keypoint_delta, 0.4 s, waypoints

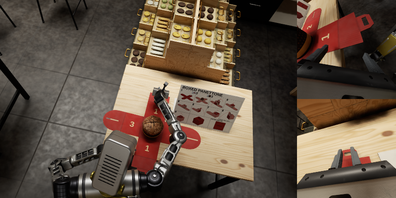R 217 1463 849, 16 67 72, 98 0 -22, 25. L 8 1537 367, 81 59 -4, -42 52 -75, 110. Base. Camera 1539, 7 88 46, 100 -8 0

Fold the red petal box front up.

R501505507507505492493505495 L500499500500501499500503500 B500500500
